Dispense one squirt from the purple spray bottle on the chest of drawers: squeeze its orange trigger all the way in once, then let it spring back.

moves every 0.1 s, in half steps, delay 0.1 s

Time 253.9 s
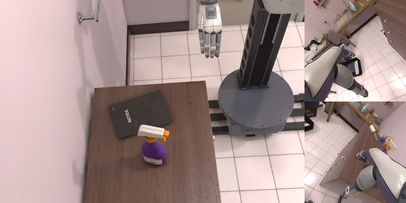C557 R527726453500600500505500400096t515488623i521606624m504606625r487607622l472604602e480688546 L609712426500600500495500600096t515512623i521394624m504394625r487393622l472396602e692658457

hold
Rm500498500
Ri498500500m500481499r500489501l500498501
Ri496500500m500456485r500458494l502476507
Ri495500500m502445462r502436467l506446496
Rm502458456r503449447l507439468
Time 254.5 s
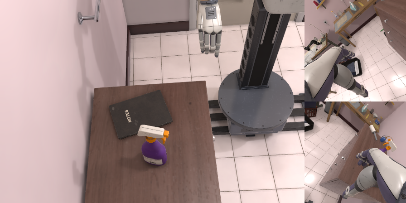C557 R527726453500600500505500400081t515488623i517606624m504562610r488563614l474578609e480688546 L609712426500600500495500600096t515512623i521394624m504394625r487393622l472396602e692658457

Ri498500500m502482468r502476456l504462454
Rl502488463
Rm500499494l501500486
Rm500500496r500501495l501500495
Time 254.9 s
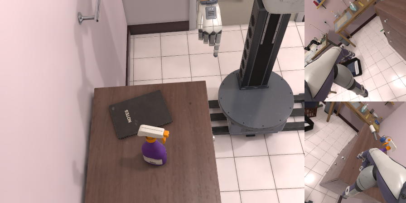C557 R527726453500600500505500400072t515488623i516605624m506544578r490539570l479539563e480688546 L609712426500600500495500600096t515512623i521394624m504394625r487393622l472396602e692658457

R496500495498504499500r500501496
R488502487495510495500
R479504477489518491500l500500499
R470508467486526487500
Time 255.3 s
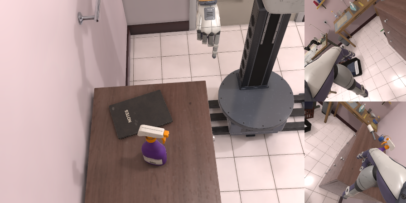C557 R526726451502600498500498400072t515488623i516605624m506544575r490540567l479539560e480688546 L609712426500600500495500600096t515512623i521394624m504394625r487393622l472396602e692658457

R464508462482530487500
R464508460482532487500
R463508459482532487500
R465508458481532485500
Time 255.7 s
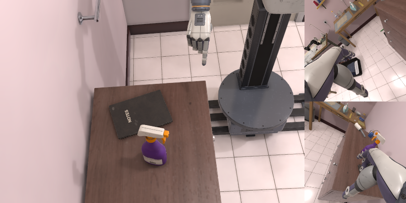C557 R518728442511598483476486404072t515488623i516605624m506544575r490540566l479539560e481687548 L609712426500600500495500600096t515512623i521394624m504394625r487393622l472396602e692658457

R465508458481534485500
R465508458482534487500
R466508460482532487500
R465508458480532487500
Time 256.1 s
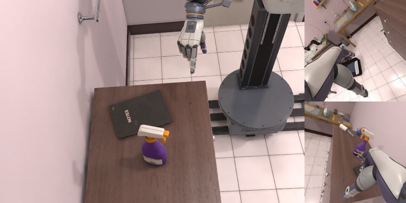C557 R512730432515594468453478414072t515488623i516605624m506544575r490540566l479539560e479689544 L609712426500600500495500600096t515512623i521394624m504394625r487393622l472396602e692658457

R465508458479532485500
R466508460481532485500
R465508458481534485500
R467508457482534487500
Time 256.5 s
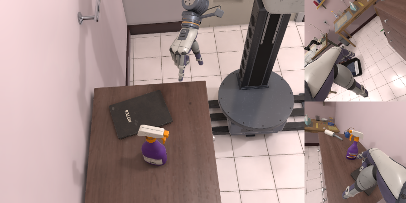C557 R505731424515587452433474430072t515488623i516605624m506544575r490540566l479539560e477693539 L609712426500600500495500600096t515512623i521394624m504394625r487393622l472396602e692658457

R469508457482534487500
R467508457482532487500
R469510457481532485500
R469510457481534485500
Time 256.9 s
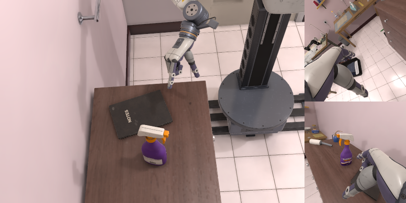C557 R498732414511578439417473451072t515488623i516605624m506544575r490540566l479539560e474698530 L609712426500600500495500600096t515512623i521394624m504394625r487393622l472396602e692658457

R471508456482534487500
R470508454482534487500
R470510454482532487500
R470510454481532485500
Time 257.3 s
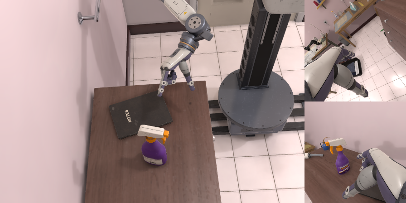C557 R492734405503569427406478475072t515488623i516605624m506544575r490540566l479539560e473703518 L609712426500600500495500600096t515512623i521394624m504394625r487393622l472396602e692658457

R473508456481532485500
R474506453481532485500
R476506453482532487500
R476506451484532486500
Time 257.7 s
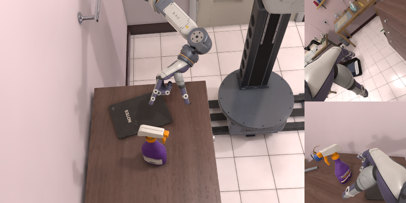C557 R487735396495560420401485496072t515488623i516605624m506544575r490540566l479539560e474707509 L609712426500600500495500600096t515512623i521394624m504394625r487393622l472396602e692658457

R477506450484534486500
R479504448482534487500
R485502454484528488500
R491502467487520491500
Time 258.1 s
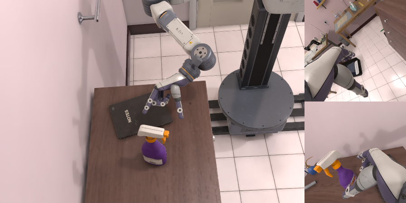C557 R482735385480551416402497521072t515488623i516606624m506544575r490540566l479539560e478714492 L609712426500600500495500600096t515512623i521394624m504394625r487393622l472396602e692658457

R495500483492512494500
hold
hold
hold
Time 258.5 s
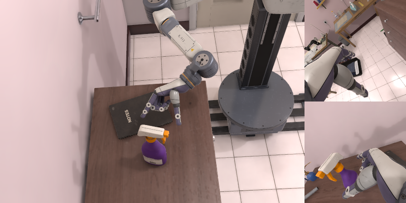C557 R481735383477548416404501527072t515488623i516605624m506544575r490540566l479539560e479716489 L609712426500600500495500600096t515512623i521394624m504394625r487393622l472396602e692658457

R502500499
hold
hold
R497502490496500501500
R495504474488500503500e506504486
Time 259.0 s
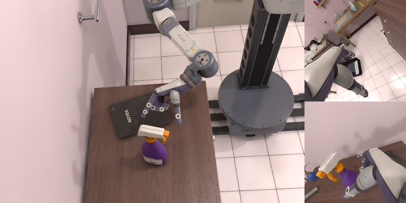C557 R481735383477548415404500526072t515488623i516605624m506544575r490540566l479539560e479716489 L609712426500600500495500600096t515512623i521394624m504394625r487393622l472396602e692658457

R489506453481500505500e511508474
R483506434475500507500
R483506434479500506500
R485504448
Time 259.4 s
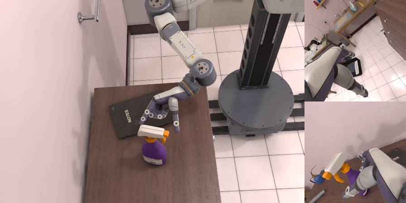C557 R479736372476536410404500526072t515488623i516605624m506544575r490540566l479539560e483719482 L609712426500600500495500600096t515512623i521394624m504394625r487393622l472396602e692659457

R492500471
hold
R500498500
hold
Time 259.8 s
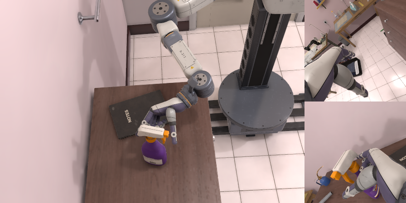C557 R477736367475533409404500526072t515488623i516605624m506544575r490540566l479539560e484720480 L609712426500600500495500600096t515512623i521394624m504394625r487393622l472396602e692658457

hold
Rt500505501i500496501
hold
R500500500t500506501i500495501
Rt500507501i500492501
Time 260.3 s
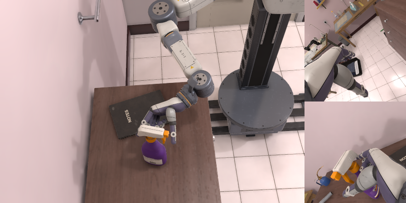C557 R477736367475533409404500526065t515493624i516601625m506544575r490540566l479539560e484720480 L609712426500600500495500600096t515512623i521394624m504394625r487393622l472396602e692658457

Rt500506500
Rt500505500i500494500
Rt500504500i500495500
Rt500505500i500495500
Rt500505500i500494500
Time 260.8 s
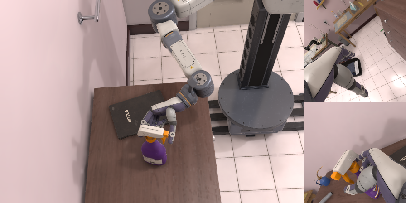C557 R477736367475533409404500526053t515500624i515593625m506544575r490540566l479539560e484720480 L609712426500600500495500600096t515512623i521394624m504394625r487393622l472396602e692658457

Rt500504500i500495500
Rt500504500i500495500
Rt500504500i500495500
Rt500504500i500495500
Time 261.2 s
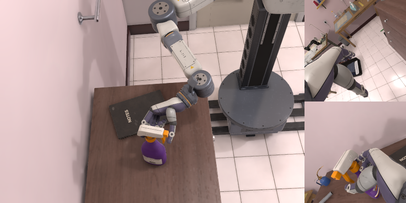C557 R477736367475533409404500526044t515506624i515586625m506544575r490540566l479539560e484720480 L609712426500600500495500600096t515512623i521394624m504394625r487393622l472396602e692658457

Rt500504500i500499500
Rt500504500
Rt500504500
Rt499500500i500498500
Rt500510500i500487500m500500498r500500498l500500498
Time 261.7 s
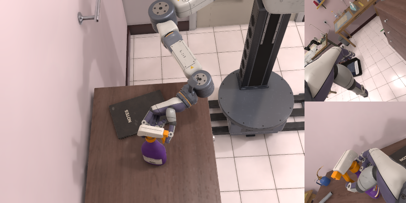C557 R477736367475533409404500526040t515510624i515585625m506544575r490540566l479539560e484720480 L609712426500600500495500600096t515512623i521394624m504394625r487393622l472396602e692658457

Rt501519498i501478498m500500497r500500497l501500497
Rt502525496i502474496m500500497r500500497
Rm500500497r500500497l501501497
Rt504526495i502474494m500500497r500500497
Rt505524495i502474494m500500497r500500497l500500498
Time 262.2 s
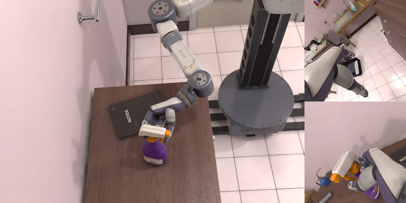C557 R477736367475533409404500527028t513518624i516577625m506544571r490540563l479540556e484720480 L609712426500600500495500600096t515512623i521394624m504394625r487393622l472396602e692658457

Rt505524495m500500497r500500497l500500498
Rm500500497l500500498
Rt505523495i503476495r500500498
Rt502511498i501489498m500500499
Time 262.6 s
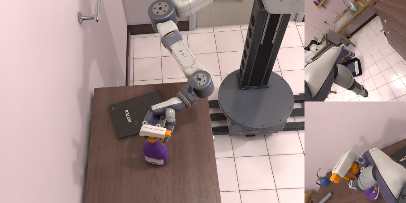C557 R477736367475533409404500526027t513518624i515576625m506544567r490540559l479540554e484720480 L609712426500600500495500600096t515512623i521394624m504394625r487393622l472396602e692658457

Rt499500500i500501500m500500502r500500501l500500501
Rt500498500i500503500
Rt500498500i500503500
Rt500494500i501507500m500500502r500500502l500500502
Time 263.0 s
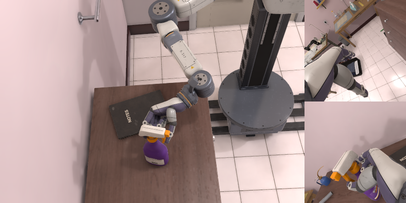C557 R478736367475533409403500526038t514510624i514582625m506544568r490540560l478540554e484720479 L609712426500600500495500600096t515512623i521394624m504394625r487393622l472396602e692658457

Rt500482499i501520499m500500504r500501503
Rt501475497i502527496m500500504r500501503
Rt501477496i500517498m500500504r500501503l500500502
Rt501492498i500505499r500500502
